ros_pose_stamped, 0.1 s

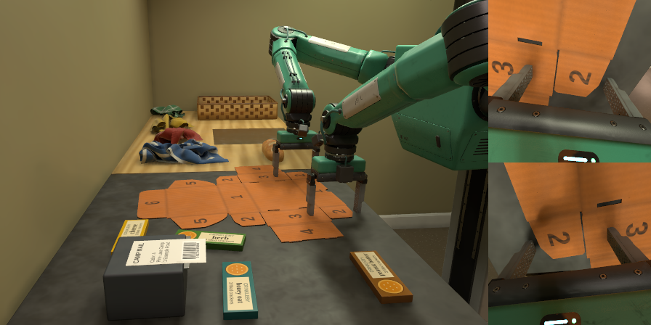R 438 -150 14, 3 0 -100, 100 0 3, 106. L 438 136 14, 3 1 -100, -100 0 -3, 105. Base. Camera 824 958 382, -20 -94 -28, -98 20 0
right_pose: {position: {x: 0.4377, y: -0.1503, z: 0.0135}, orientation: {x: 0.707, y: 0.707, z: 0.010, w: 0.008}}
right_gripper: {position: 0.1059}
left_pose: {position: {x: 0.4382, y: 0.1361, z: 0.0137}, orientation: {x: -0.707, y: 0.707, z: -0.008, w: 0.012}}
left_gripper: {position: 0.1049}
base: {forward: 0.0000, left: 0.0000, turn_left: 0.000}

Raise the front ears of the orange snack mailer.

right_pose: {position: {x: 0.4376, y: -0.1503, z: 0.0000}, orientation: {x: 0.707, y: 0.706, z: 0.015, w: 0.012}}
right_gripper: {position: 0.0994}
left_pose: {position: {x: 0.4380, y: 0.1361, z: 0.0007}, orientation: {x: -0.707, y: 0.706, z: -0.011, w: 0.017}}
left_gripper: {position: 0.0967}
base: {forward: -0.0001, left: 0.0001, turn_left: 0.000}
